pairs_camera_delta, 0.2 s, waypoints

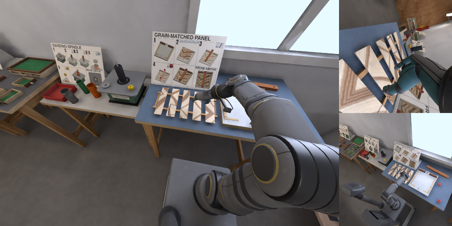R 161 -59 601, 8 22 97, -98 -15 11, 36, tips 13 6 105, 13 72 106, 5 36 62. Base. Camera 1371, 0 -60 -80

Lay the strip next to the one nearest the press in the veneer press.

position x=+0 y=+2 z=+12 grip=+1 thumb thumb_x=+0 thumb_y=+0 thumb_z=+0 index index_x=+0 index_y=+0 index_z=+0 middle middle_x=+0 middle_y=+0 middle_z=+1
